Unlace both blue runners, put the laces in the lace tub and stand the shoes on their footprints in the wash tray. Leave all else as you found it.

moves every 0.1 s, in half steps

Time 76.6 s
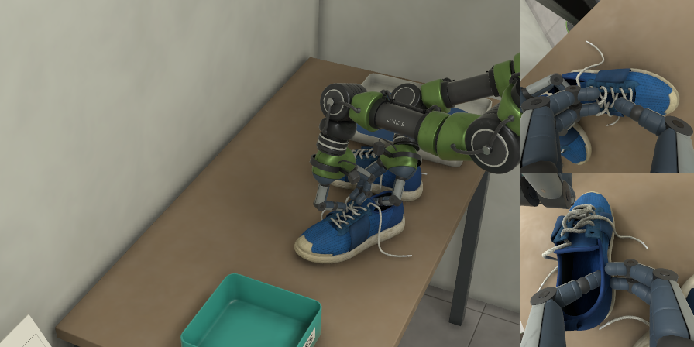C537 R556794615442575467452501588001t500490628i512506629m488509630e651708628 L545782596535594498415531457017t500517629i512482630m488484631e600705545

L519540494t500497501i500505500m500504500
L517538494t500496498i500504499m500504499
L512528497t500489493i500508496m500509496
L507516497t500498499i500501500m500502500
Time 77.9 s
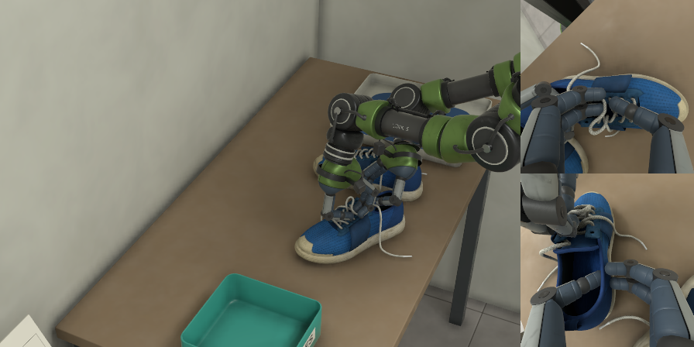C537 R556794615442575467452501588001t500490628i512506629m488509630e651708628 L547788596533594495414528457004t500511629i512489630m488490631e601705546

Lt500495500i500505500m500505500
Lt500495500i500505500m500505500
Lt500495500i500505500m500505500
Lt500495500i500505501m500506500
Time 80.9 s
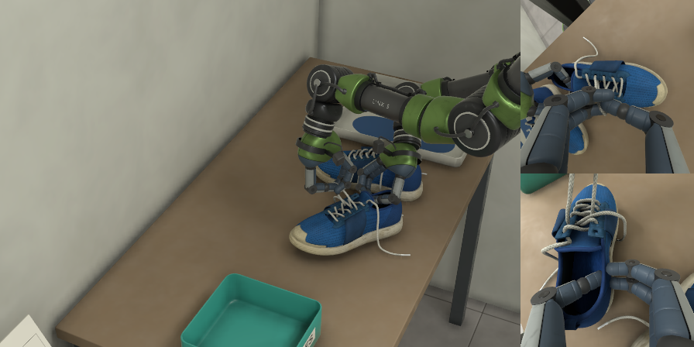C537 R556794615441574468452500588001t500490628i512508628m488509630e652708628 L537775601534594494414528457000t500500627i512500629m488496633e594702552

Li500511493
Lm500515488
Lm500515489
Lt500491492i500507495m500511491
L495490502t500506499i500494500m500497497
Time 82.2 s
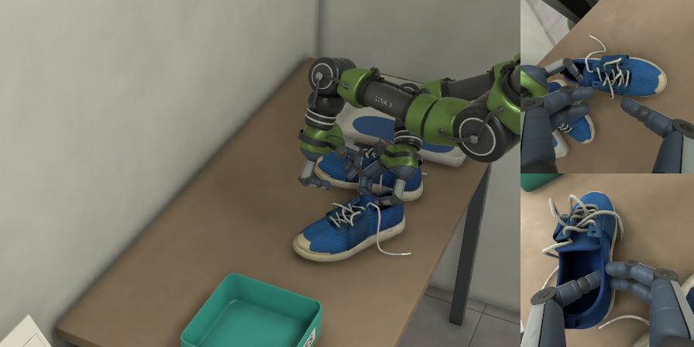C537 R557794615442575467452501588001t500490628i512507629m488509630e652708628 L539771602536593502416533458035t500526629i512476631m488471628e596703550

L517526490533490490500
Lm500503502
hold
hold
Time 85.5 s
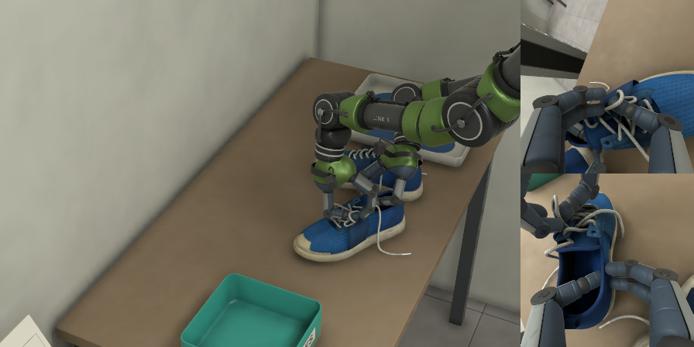C537 R557794615442575467452501587001t500490628i512506629m488509630e652708628 L550787593550578463417555504001t500510630i512491631m488492631e592699556

Lt500495500i500506500m500505500
Lt500495500i500506500m500505500
Lt500495500i500506500m500500499
Lt500496498i500503498m500504498
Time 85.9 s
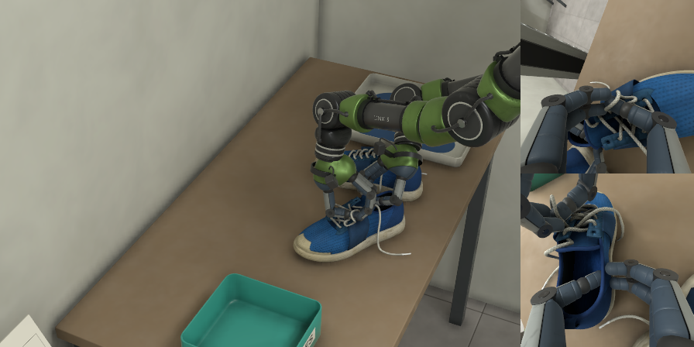C537 R557794615442575467452501587001t500490628i512506629m488509630e652708628 L550787593550578463417555504000t500505631i512497632m488493631e592699556

Lt500490492i500508494m500509494
Lt500485487i500512491m500514492
Lt500484486i500513491m500516491
Lt500486489
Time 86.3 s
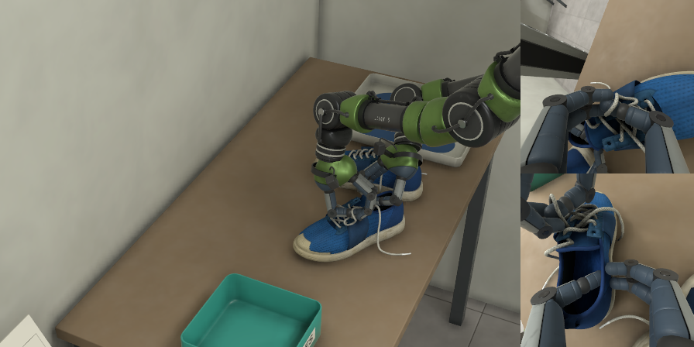C537 R557794615442574468452500588001t500490628i512506629m488509630e652708628 L551787593550578463417555504000t500499626i512499629m488496630e592699556

Lt500489492
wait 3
L497498499
L495494498
L492488497
L488478497
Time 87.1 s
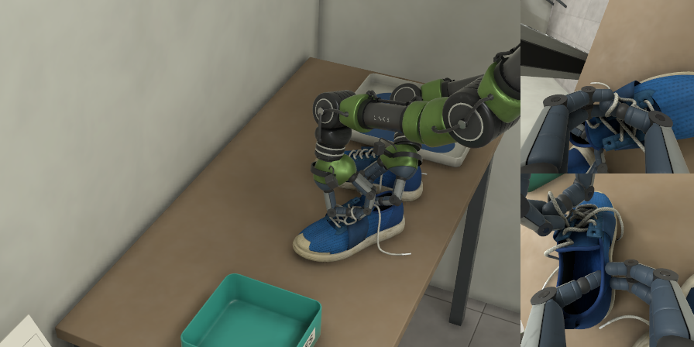C537 R557794615442575468452501588001t500490628i512506629m488509630e652708628 L550787593550578463417555504000t500499626i512499629m488497630e592699556

L486468498t500489491
L483460497t500492494i500509495m500509494
L480452496t500493495i500508496m500508495
L473444499t500491494i500509495m500510494
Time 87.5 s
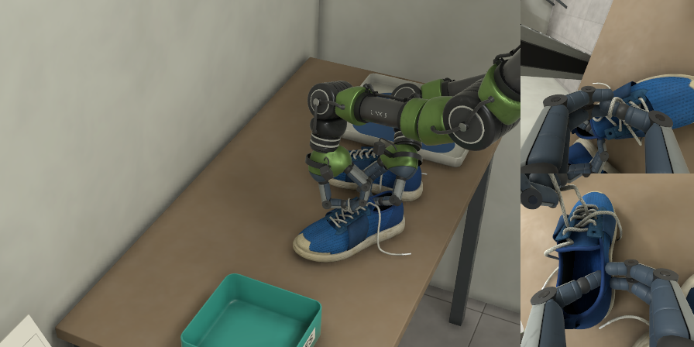C537 R557794615442575468452501588001t500490628i512507629m488509630e652708628 L547780592550578463417555504000t500500626i512499630m488498630e592700554

L466436502t500490492i500511493m500511493
L458430508t500488491i500512492m500512492
L448426517
L439426525
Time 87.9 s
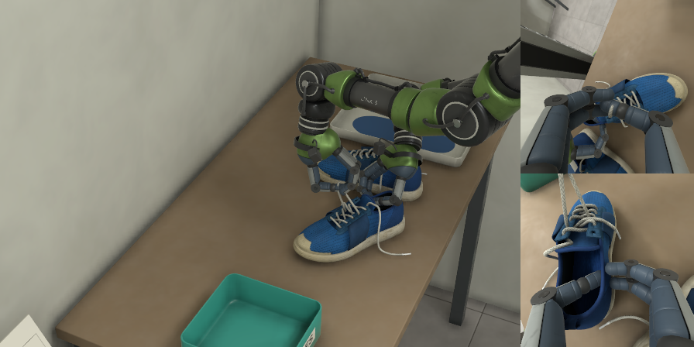C537 R556794615442574467452500587001t500490628i512506628m488509630e652708628 L541770594550578463417556504000t500500627i512500629m488499630e589698555

L431426536
L424430545t500487490m500512492
L433440541
L460466527
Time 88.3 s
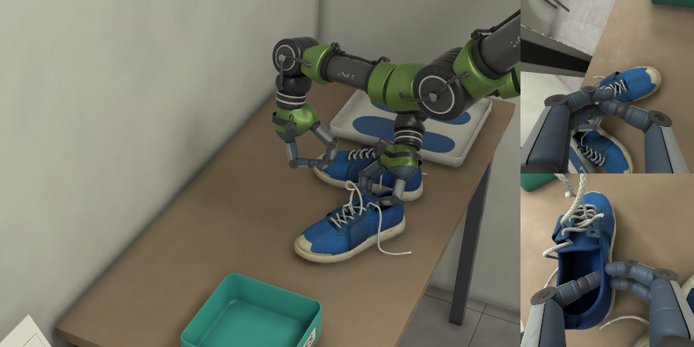C537 R557794615442574467451501587001t500490629i512506629m488509630e652708628 L529760601550578463417555504000t500499626i512500629m488499630e580690563

L483486512
hold
Lt500506503i500496501m500497500
hold
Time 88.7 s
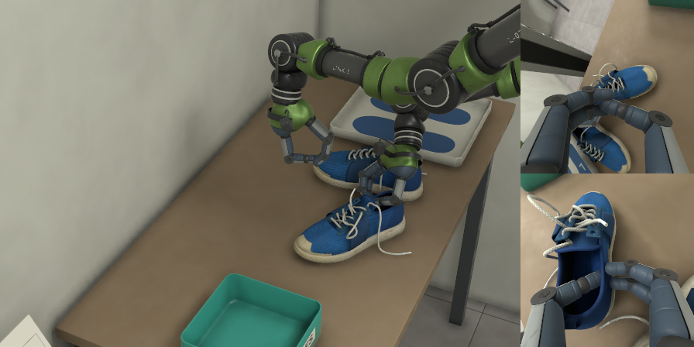C537 R557794615442575467451500587001t500490629i512506629m488509630e652708628 L528759601550578463417555504000t500500627i512499630m488499630e578688564

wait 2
Lt500501501i500501500m500502499
Lt500502501i500500499m500501499
Lt500503501i500499500m500500499
Lt500504502i500498501m500499500
Lt500504502i500498501
Lt500503501
Li500498500
hold
Lt500503501i500498500m500499500
L502500499t500509502i500492501m500493501
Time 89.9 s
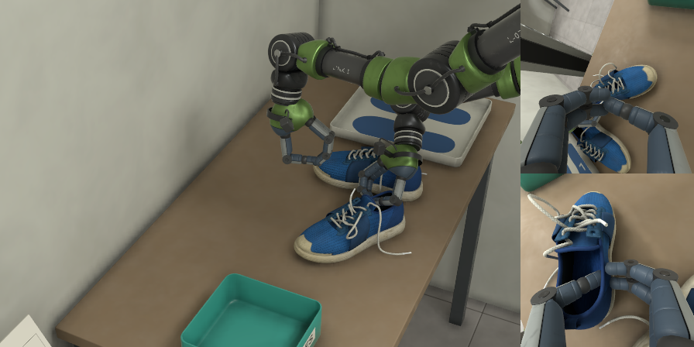C537 R557794615442575467451501587001t500490629i512506629m488509630e652708628 L528759602550578463417555504000t500505628i512495631m488496631e578688565

L504502498t500516502i500484501m500487500
L506504499t500520501i500482500m500483499
L508500499i500485499m500484499
L506484504m500489500
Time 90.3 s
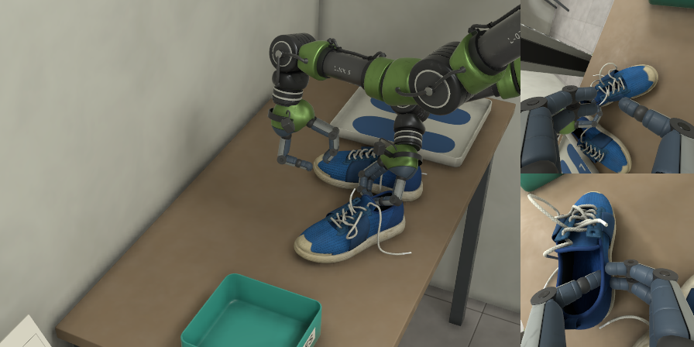C537 R557794615442575467451501587001t500490629i512506629m488509630e652708628 L529759602550578463417555504027t500523629i512479631m488481630e578688564

L503472507503496501500i500496500
L504474509505490502500
L507490506509480505500
L514512498511470506500
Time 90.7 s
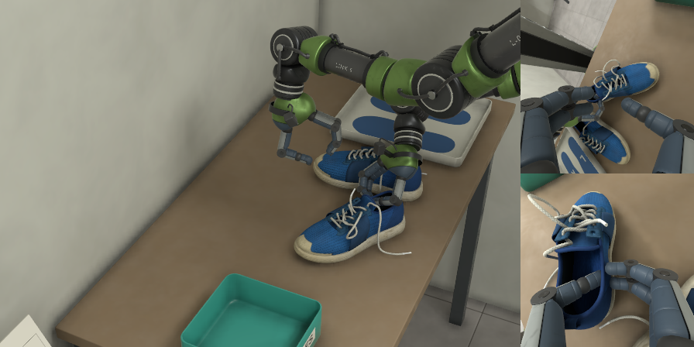C537 R557794615442575467451501587001t500490629i512506629m488509630e652708628 L529756603551580467416554501035t500527629i512475631m488475631e579690563

L520530491514460507500
L527542486517456508500
L528546485518454510500
L530548484518454510500
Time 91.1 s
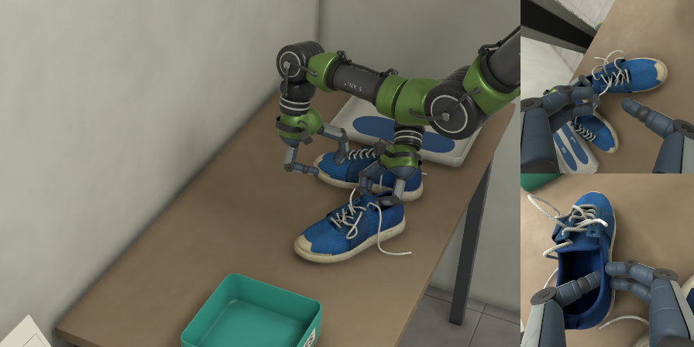C537 R557794615442575467451501587001t500490629i512506629m488509630e652708628 L533762602552584486415551487035t500527629i512475631m488475631e584696557

L530548484518454510500
L530548484519454509500
L530548484519454509500
L531550486519454509500
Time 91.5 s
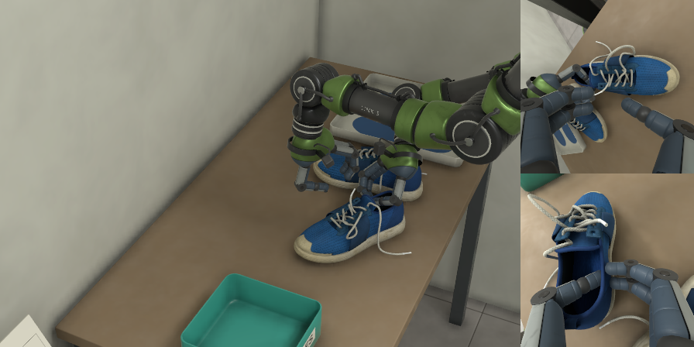C537 R557794615442575467451501587001t500490629i512506629m488509630e652708628 L538770600548587510419549468035t500527629i512475631m488475631e592702548

L527544486517458508500
L520532491511472506500
L511516495
hold
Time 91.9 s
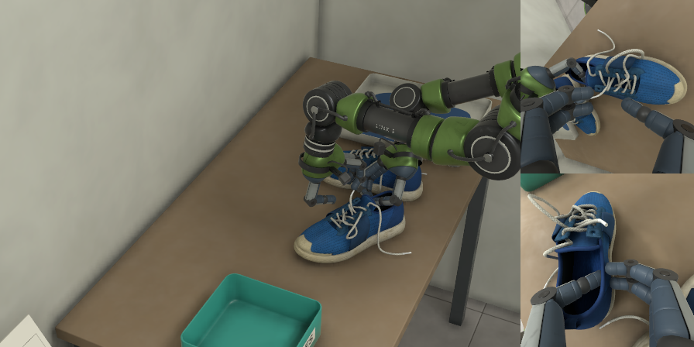C537 R557794615442575467451500587001t500490629i512506629m488509630e652708628 L541775599543588523423548459035t500527629i512475631m488475631e599706542

L502500499500498500500
hold
hold
L508510494495508489500t500499500i500502500m500502500
L515518489491514475500t500490500i500505500m500505500
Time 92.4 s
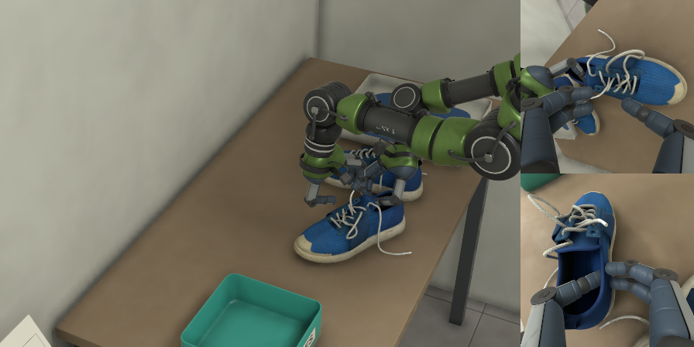C537 R557794615442575467451500587001t500490629i512506629m488509630e652708628 L541776599544587522423549459034t500527629i512475631m488475631e598706542

L518526485487520466500i500505500
L520526482485522463500t500495500i500505500m500505500
L522528481485522463500t500497500i500505500m500505500
L525526482486522465500t500500501i500501500m500501500
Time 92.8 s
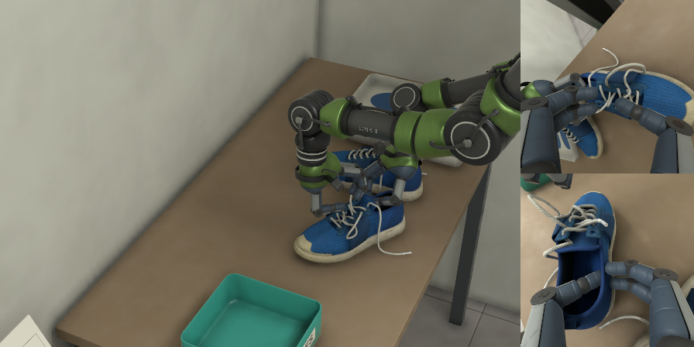C537 R557794615442575467451501587001t500490629i512506629m488509630e652708628 L544779596559580512428559463021t500518629i512480631m488480631e590701548

L527526486490518472500t500495498i500503499m500503499
L528526490494512481500t500499500i500503500m500503500
L531528495495506489500t500495497i500504498m500504498
L531528497t500501501i500502500m500502500
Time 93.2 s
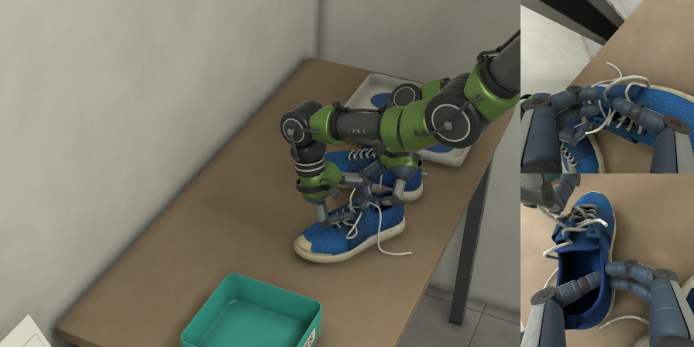C537 R557794615442575467451501587001t500490629i512506629m488509630e652708628 L549784594572569501435568466015t500516628i512484630m488484630e583697553

L523520498
hold
L506504499
hold
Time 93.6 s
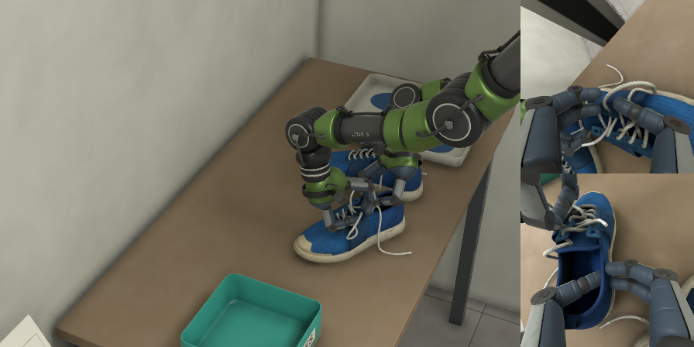C537 R557794615442575467451501587001t500490629i512506629m488509630e652708628 L552787594572569500435568465014t500516629i512485630m488485630e584697553

hold
Lt500496501i500505501m500504501
hold
Lt500496501i500505500m500505500
Lt500496501i500506500m500505500
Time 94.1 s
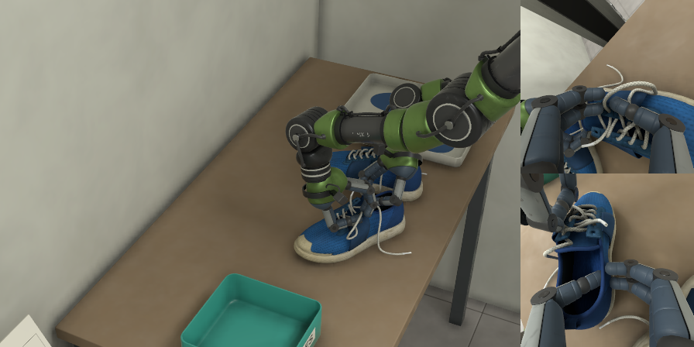C537 R557794615442575467451501587001t500490629i512506629m488509630e652708628 L552787594572569500435568465005t500511629i512489631m488489631e584697553

Lt500495500i500506499m500506499
Lt500495500i500505500m500505500
Lt500495500i500505500m500501500
Lt500495500i500505500
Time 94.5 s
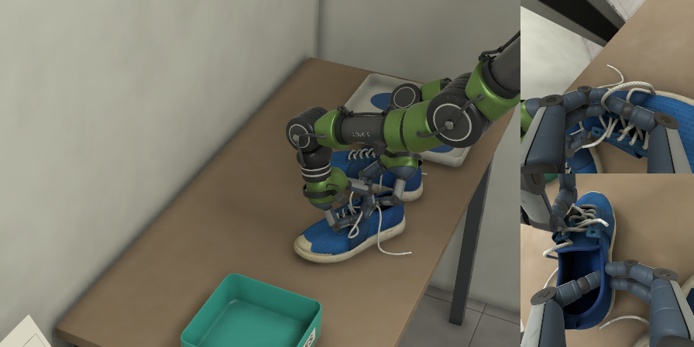C537 R557794615442575467451500587001t500490629i512506629m488509630e652708628 L552787594572569500435568465000t500506630i512495631m488491631e584697553

Lt500495500i500505500
Lt500497497i500503498m500504498
Lt500495496i500504497m500506497
Lt500495496i500504497m500507497
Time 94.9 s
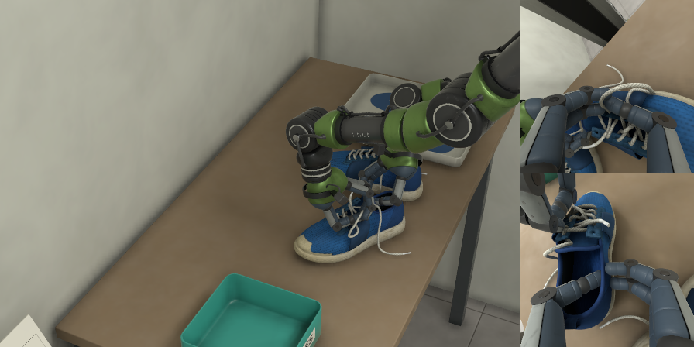C537 R557794615442575467451500587001t500490629i512506629m488509630e652708628 L552787594573569500436568465000t500505629i512497631m488491631e584697553

L499498498t500494496i500504497m500507497
L497494497i500505497m500508497
L496486495t500494496
L495478494
L493468490
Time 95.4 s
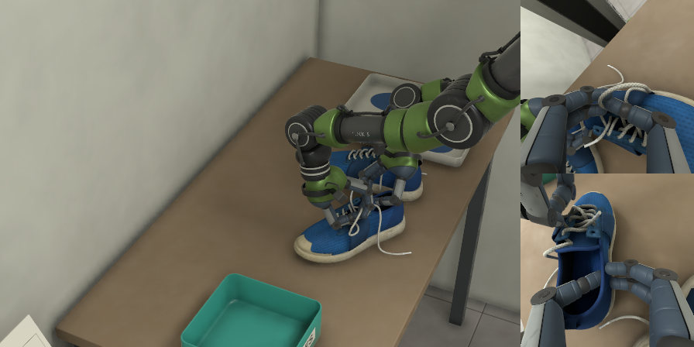C537 R557794615442575467451501587001t500490629i512506629m488509630e652708628 L551785593572569500435568465000t500504629i512497630m488494631e585698552

L490460487t500493496m500506497
L487450482t500493495i500505497
L487440475i500506497m500507496
L490434463t500493495
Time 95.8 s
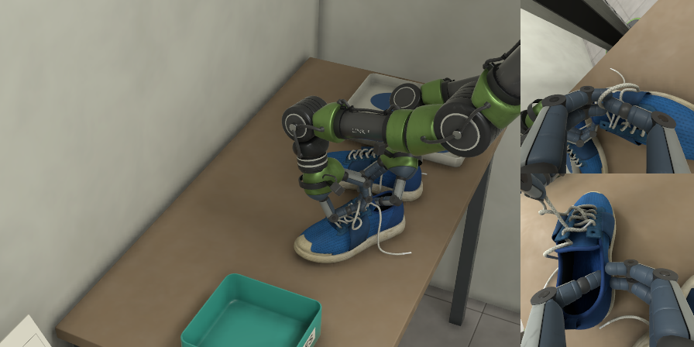C537 R557794615442575467451501587001t500490629i512506629m488509630e652708628 L550778591572569500435568465000t500504629i512498630m488494631e587700549

L492428453
L499428439t500491494i500507496m500508496
L504428426t500492495i500506496m500507496
L509442432t500491493i500507495m500508495
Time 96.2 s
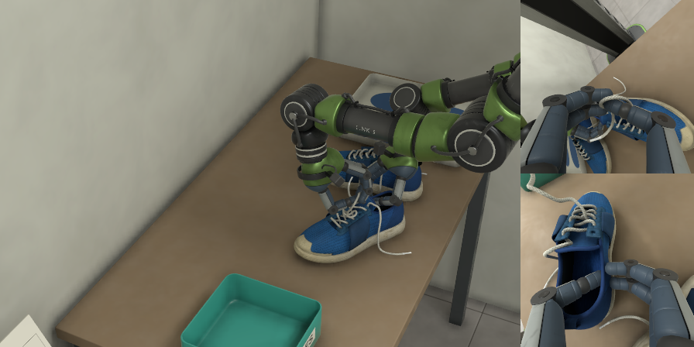C537 R557794615442575467451501587001t500490629i512506629m488509630e652708628 L549767582572569501435568465000t500503629i512498630m488494631e592704543

L509462452t500490493m500509495
Li500508495
Lt500489492m500509495
Lt500493495i500505497m500507497
